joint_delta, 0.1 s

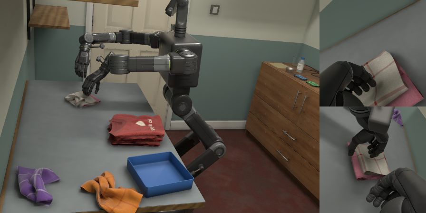R joints 77 55 -77 88 113 -64 -56, 497 -222 88, 1 6 -100, 17 98 6, 20, tips 15 30 125, 21 64 125, 4 64 125, -12 65 122, -27 67 110. L joints 88 -2 -103 90 49 -103 125, 466 -56 46, 9 6 -99, -85 -52 -10, 57, tips 15 -11 124, 21 -83 125, 4 -83 125, -12 -83 122, -28 -85 109. Torso joints 274. Base. Camera 586 1742 784, -26 -88 -40, -96 23 13

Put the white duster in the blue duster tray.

R500500500500500500500499t500500500i500500500m500500500r500500500l500500500 L473506512498474497492499t500500500i500500500m500500500r500500500l500500500 B500500500
